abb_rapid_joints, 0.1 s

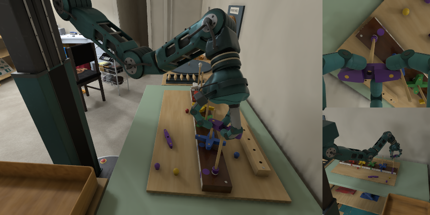R joints 28 55 68 -27 -90 -144, 579 -327 198, 2 -2 -100, -31 95 -3, 32, tips 0 -24 136, 21 12 135, -21 12 136. Torso joints 647. Base. Camera 476 -694 476, -10 85 -51, 99 11 -1
MoveAbsJ [28.2,54.8,68.3,-27.2,-90.3,-144.1], vmax, fine, tool0;
g_MoveTo 31.8;
Set_thumb [0.0,-24.2,135.7];
Set_index [20.9,12.1,135.2];
Set_middle [-21.1,12.2,135.8];
Set_torso [647.5];
Set_base [0.0,0.0,0.0];

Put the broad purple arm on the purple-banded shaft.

MoveAbsJ [27.7,53.8,68.8,-28.3,-89.0,-143.7], vmax, fine, tool0;
g_MoveTo 28.0;
Set_thumb [0.0,-23.7,135.3];
Set_index [19.9,11.1,134.2];
Set_middle [-19.1,9.2,133.9];
